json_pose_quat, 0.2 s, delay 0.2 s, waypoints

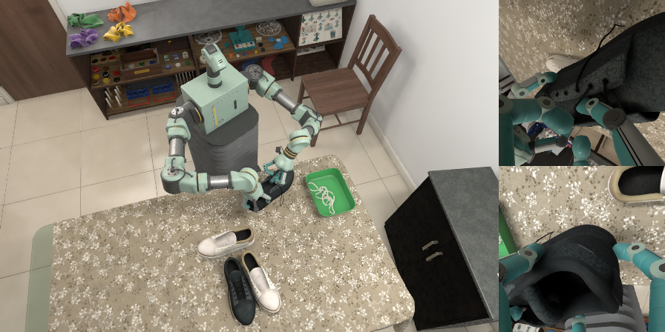R 511 -158 247, -1 21 -98, -85 -52 -10, 91, tips 0 -57 146, 46 22 146, -47 22 147. L 504 -54 281, 1 -61 -79, -3 79 -61, 9, tips 0 0 147, 16 -9 109, -16 -10 109. Base. Camera 994 -568 1564, -41 32 -85, 64 77 -1
{"right": {"position": [0.511, -0.158, 0.247], "rotation": [0.088, -0.869, 0.484, 0.055], "gripper": 0.091, "thumb": [0.000, -0.057, 0.146], "index": [0.046, 0.022, 0.146], "middle": [-0.047, 0.022, 0.147]}, "left": {"position": [0.504, -0.054, 0.281], "rotation": [0.002, 0.016, -0.946, 0.324], "gripper": 0.009, "thumb": [0.000, 0.000, 0.147], "index": [0.016, -0.009, 0.109], "middle": [-0.016, -0.010, 0.109]}, "base": [0.000, 0.000, 0.000]}

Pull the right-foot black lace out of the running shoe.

{"right": {"rotation": [0.092, -0.869, 0.484, 0.055], "gripper": 0.075, "thumb": [-0.001, -0.028, 0.142], "index": [0.026, 0.010, 0.143], "middle": [-0.016, -0.004, 0.137]}, "left": {"position": [0.507, -0.058, 0.283], "rotation": [-0.004, 0.014, -0.864, 0.503]}, "base": [0.000, -0.001, 0.001]}
